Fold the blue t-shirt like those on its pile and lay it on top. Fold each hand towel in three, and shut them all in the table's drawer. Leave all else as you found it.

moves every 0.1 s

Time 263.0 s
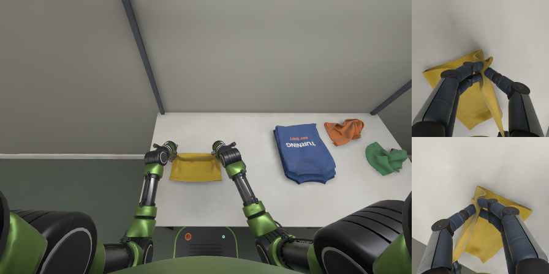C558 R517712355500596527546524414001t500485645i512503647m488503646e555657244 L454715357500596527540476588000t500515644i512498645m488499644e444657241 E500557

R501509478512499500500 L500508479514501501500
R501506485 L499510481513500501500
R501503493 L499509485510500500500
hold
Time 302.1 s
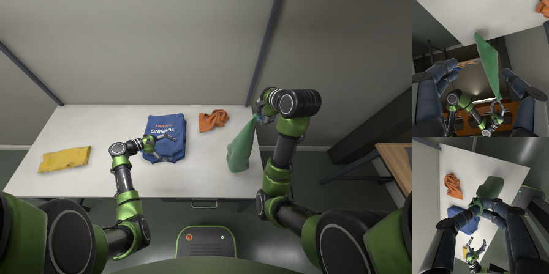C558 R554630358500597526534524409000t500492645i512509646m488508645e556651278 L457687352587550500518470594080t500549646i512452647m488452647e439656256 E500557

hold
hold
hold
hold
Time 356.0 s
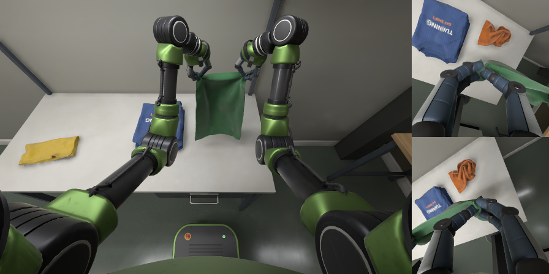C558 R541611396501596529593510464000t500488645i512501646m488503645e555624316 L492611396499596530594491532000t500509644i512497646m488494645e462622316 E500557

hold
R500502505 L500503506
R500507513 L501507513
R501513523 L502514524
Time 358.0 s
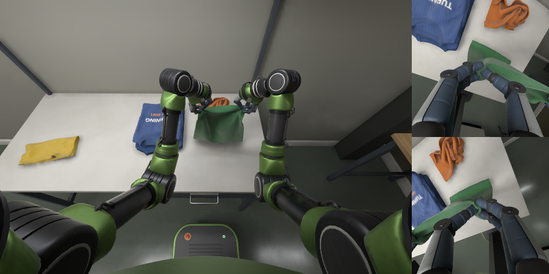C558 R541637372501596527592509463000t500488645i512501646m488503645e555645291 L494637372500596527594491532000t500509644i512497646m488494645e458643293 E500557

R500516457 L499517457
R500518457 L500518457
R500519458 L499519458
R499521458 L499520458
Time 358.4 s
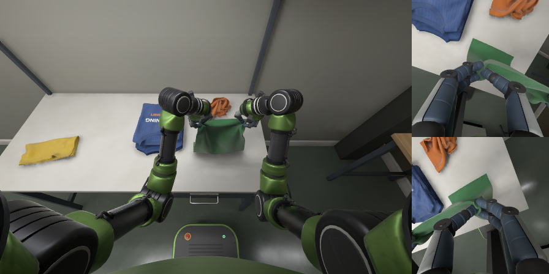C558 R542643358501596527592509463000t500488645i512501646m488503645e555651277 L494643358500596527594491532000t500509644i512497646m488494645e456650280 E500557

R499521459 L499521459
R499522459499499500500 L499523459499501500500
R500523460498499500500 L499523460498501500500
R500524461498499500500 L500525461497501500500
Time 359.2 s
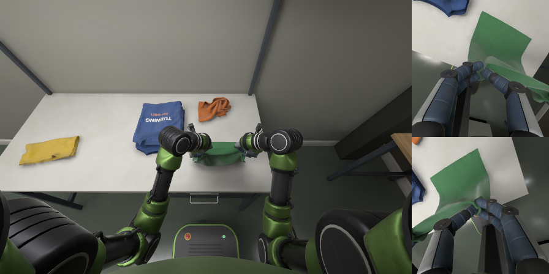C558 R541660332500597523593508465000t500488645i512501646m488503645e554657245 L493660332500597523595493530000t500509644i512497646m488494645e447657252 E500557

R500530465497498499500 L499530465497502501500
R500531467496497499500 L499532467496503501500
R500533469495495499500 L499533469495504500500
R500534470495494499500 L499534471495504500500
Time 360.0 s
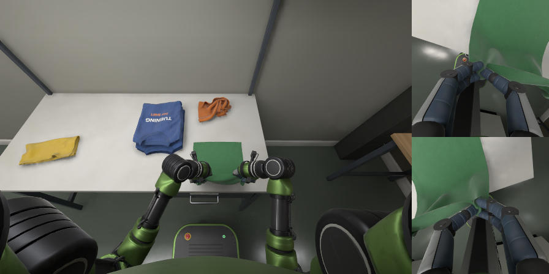C558 R541684313501599511597502475000t500488645i512501646m488503645e553654221 L493684313500599511598498522000t500509644i512497646m488494645e436656232 E500557

R500525484 L499525485497503500500
R500515491498497500500 L500515491498502500500
hold
L500502498
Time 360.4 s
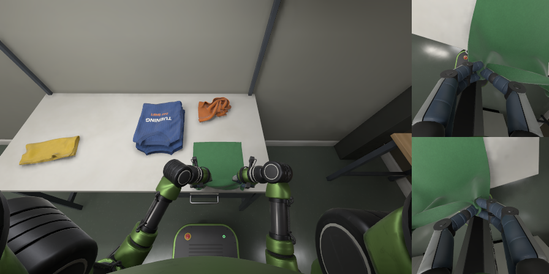C558 R541689310500600509598501479000t500488645i512501646m488503645e552653217 L493689310500600509598499520000t500509644i512497646m488494645e434655229 E500557

R500500499
hold
hold
hold
R499504500499500500500 L500504501499501500500
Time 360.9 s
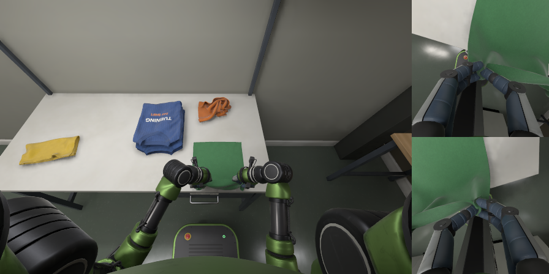C558 R541689310500600509598501479000t500488645i512501646m488503645e552653217 L493689310500600509598499520000t500509644i512497646m488494645e434655229 E500557

R499510503498499500500 L499510503498502500500
R499517509497497500500 L499516509497503500500
R500520516496496500500 L499520515496504500500
R500518522496495500500 L500518523496504500500
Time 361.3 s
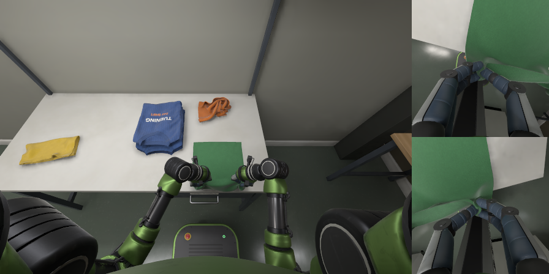C558 R541695313500600505598501482000t500488645i512501646m488503645e553654221 L493695313500600505599499516000t500509644i512497646m488494645e436656232 E500557

R500514527496495499500 L500515527496505500500
R500512529496495499500 L500512529496504500500
R500512529497496500500 L500512529497504500500
R500513528498496500500 L500513528498504500500
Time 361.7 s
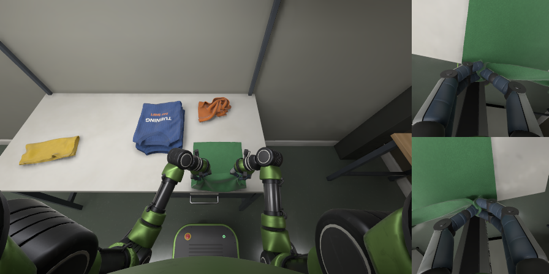C558 R541699322500600501599500487000t500488645i512501646m488503645e553656233 L493699323500600501599500511000t500509644i512497646m488494645e441657240 E500557

R500515526499496500500 L500515527499505500500
R500517525500495500500 L500517525500505500500
R500519524500495500500 L499519524500505500500
R500521522501495500500 L499521522501505500500
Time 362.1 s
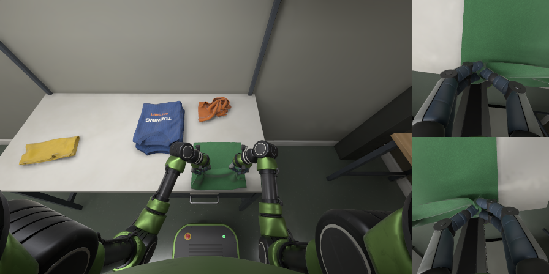C558 R541705331500600500600500493000t500488645i512501646m488502645e554657243 L493706332500600500600500506000t500509644i512497646m488494645e445657249 E500557

R500522521501496500500 L500522521501504500500
R500524519501496500500 L500524519500504500500
R500524517500496500500 L500524517500504500500
R500521513 L500521513
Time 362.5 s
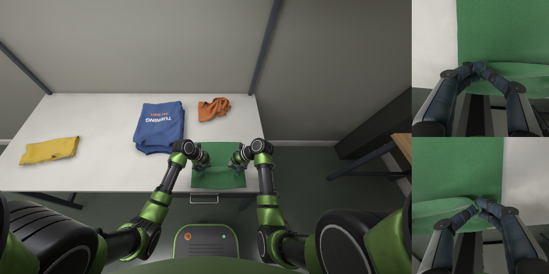C558 R541714338500600500600500498000t500488645i512501646m488502645e554657250 L493714338500600500600500501000t500509644i512497646m488494645e447657256 E500557

R500517510500498500500 L499517509501502500500
R500510505 L499510505
R500504501501499500500
L500501499500501500500
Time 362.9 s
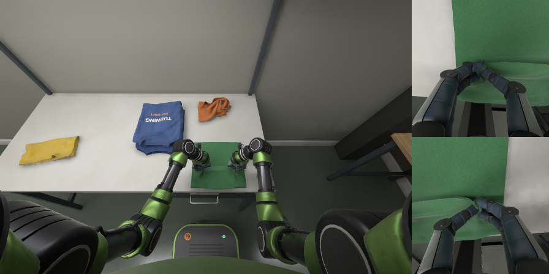C558 R541717340500600500600500499000t500488645i512501646m488502645e555657253 L493717340500600501600500499000t500509644i512497646m488494645e448656258 E500557

hold
hold
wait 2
R499504502 L500504502
R498509504 L501509504
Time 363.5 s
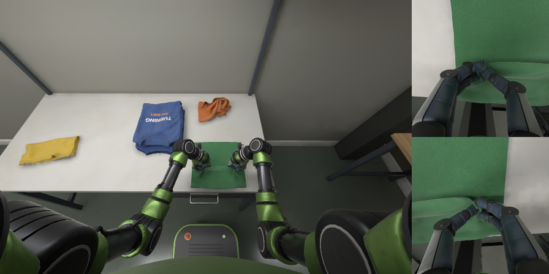C558 R541718340500600500600500499000t500488645i512501646m488502645e555657253 L493718340500600500600500499000t500509644i512497646m488494645e448656258 E500557

R497513505 L502512505
R497513505 L502513505
R498509503 L502509504
hold
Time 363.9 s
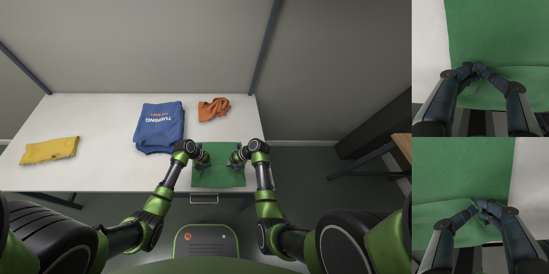C558 R541721342500600500600500499000t500488644i512501646m488502645e555657256 L494721342500600500600500499000t500509644i512497645m488494645e449656261 E500557

hold
hold
Rt500526485i500480489m500481490 Lt500476486i500519489m500519490
R500502500t500516491i500491494m500492495 Lt500486492i500509494m500509495
Rt500495499i500513500m500513500 Lt500507500i500488500m500489500
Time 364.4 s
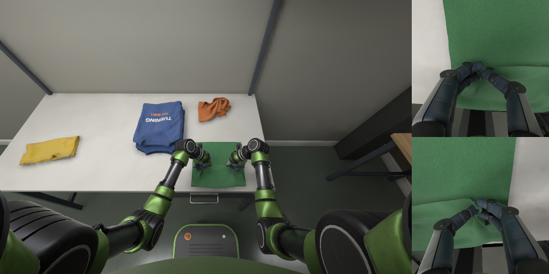C558 R541722342500600500600500499000t500488644i512502646m488503645e555657257 L494721343500600500600500499000t500509643i512496645m488494645e449656262 E500557

Rt500480501i500524501m500526501 Lt500523502i500477501m500476501
Rt500477502i500526501m500530502 Lt500526503i500473502m500474502
Rt500477502i500528501m500528502 Lt500524502i500473502m500475502
Rt500482501i500524500m500522501 Lt500517500i500477500m500479501
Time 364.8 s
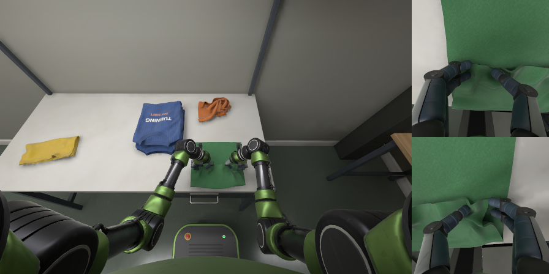C558 R541722342500600501600500499041t500470645i512527646m488530646e554657256 L494722343500600501600500499040t500531645i512474646m488473646e449656261 E500557

Rt500487500i500511500m500507500 Lt500512500i500483500m500484501
Rt500491500i500501500m500500501 Li500488500m500488501
Rt500507500i500493500m500494500 Lt500495500i500505500m500502501
Rt500522496i500484498m500485498 Lt500481497i500520499m500513499
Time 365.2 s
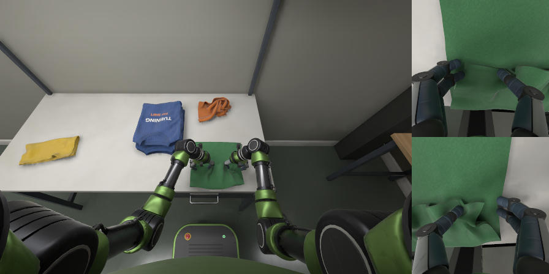C558 R541722342500600501600500499057t500462645i512535646m488536647e555657256 L494722343500600500600500499059t500538645i512459646m488465646e449656261 E500557

Rt500533491i500478495m500478495 Lt500470492i500528495m500522496
Rt500528491i500480495m500480495 Lt500472491i500525495m500523495
R501500499t500514496i500488498m500487497 L498501498t500484495
R502499499t500502502i500496501m500496500 L497500499t500497501i500506500m500507500
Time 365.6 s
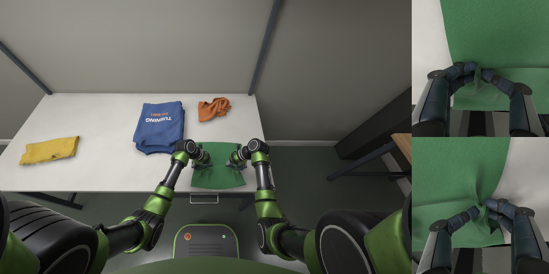C558 R541722342500600500600500499008t500491638i512516642m488516643e555657256 L494722342500600500600500499005t500509638i512487642m488487642e449656261 E500557

R503499499t500497504i500500502m500500501 L496500499t500504504i500500502m500501502
R504500499t500496504i500501502m500501502 L496500499t500505505i500498503m500498503
R504500499t500496503i500502501 L496500499t500504503i500498502
R504501499i500502501m500501501 L496500499t500503502m500497502
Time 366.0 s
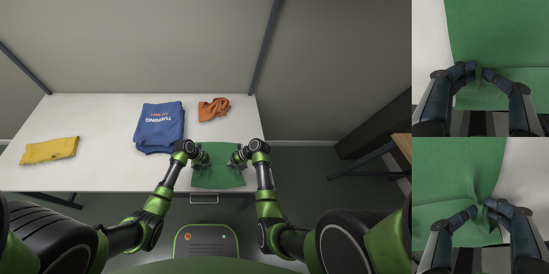C558 R542722342500600501600500499013t500487642i512516645m488518645e555657256 L493722343500600500600500499010t500514643i512486645m488488644e449656261 E500557

R504501499t500497502 L496501499t500503502i500499501
R504501499t500497502i500501501m500501501 L496501499t500503502i500498501m500497502
R504501499t500497502i500501501 L495501499
R504501499 L495501499
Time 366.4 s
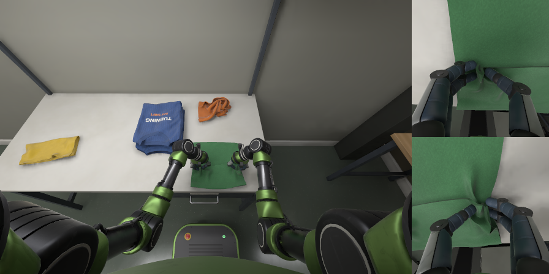C558 R543722342500600501600500499017t500484644i512518646m488519646e555657256 L492722343500600501600500499014t500517644i512485646m488487645e448656261 E500557

R504501499 L495502499
R504501499 L495502498
R504502499 L495502498m500497501
R504502499 L495502498t500499500
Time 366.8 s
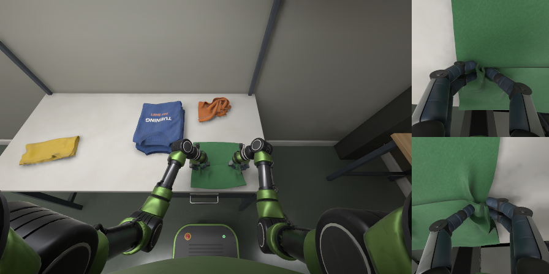C558 R544722342500600501600500499021t500481645i512518646m488519646e555657256 L490722343500600501600500499017t500519645i512484646m488487645e448656260 E500557

R505502499t500501500 L495502499t500499500i500499501
R505502499m500501500 L495502499
R505502499i500501500 L494502499
R505502499 L494503499
